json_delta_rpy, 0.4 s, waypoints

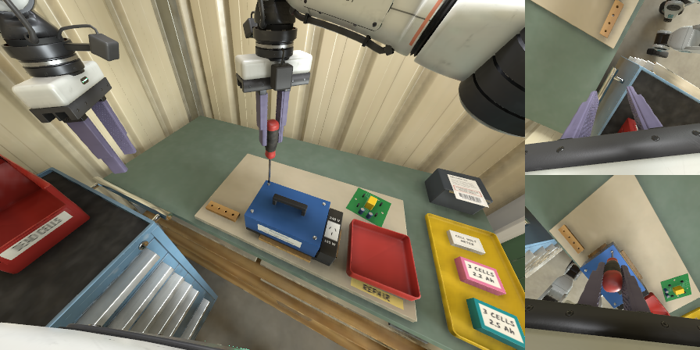R 508 41 265, 0 0 -100, 48 -88 0, 29. L 400 350 256, 1 0 -100, -94 -34 0, 54. Base. Head 8 45. Camera 151 11 498, 70 10 -71, 14 -99 0

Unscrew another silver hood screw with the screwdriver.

{"right": {"position": {"x": -0.1, "y": -0.4, "z": 1.6}, "rotation": {"roll": -0.2, "pitch": 0.0, "yaw": -51.4}, "grip": 0.00}, "left": {"position": {"x": -0.1, "y": -0.2, "z": 0.5}}, "base": {"forward": 0.1, "left": 0.0, "turn_left": 0.0}}
